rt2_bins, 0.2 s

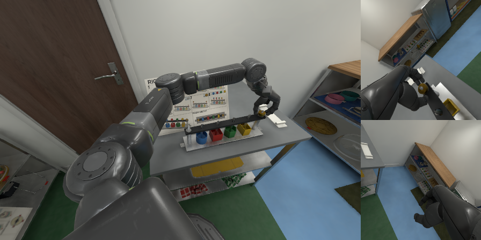R 474 -370 323, 0 0 -100, 100 0 0, 12, tips 14 28 125, 15 66 126, 6 43 74, -10 41 66, -22 39 60. L 633 164 128, 0 1 -100, -75 67 1, 34, tips 15 -22 124, 24 -72 125, 6 -71 125, -10 -41 61, -22 -41 55. Base. Head 50 41. Camera 97 65 520, 42 58 -70, 76 -64 -8

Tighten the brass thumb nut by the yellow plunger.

0 128 128 128 128 128 128 224 128 128 128 128 128 128 128 128 128 128 128 128 128 128 128 128 128 127 128 127 196 162 128 128 128 128 128 128 128 128 128 128 127 129 128 129 129 128 128 128 128 128
